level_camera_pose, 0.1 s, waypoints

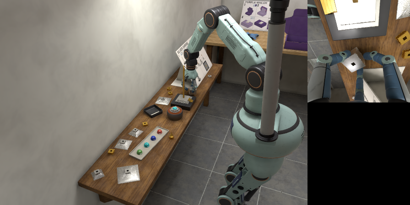R 196 910 1560, -1 100 1, -49 -1 87, 39, tips 0 -31 146, 18 11 143, -25 18 146. Base. Camera 961, -3 54 84, 100 5 0
R549727640499600501451499587039t500500500i500500500m500500500 B500500500

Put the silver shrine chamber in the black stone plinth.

R549723640500600500451499587024t500510497i502501500m505489497
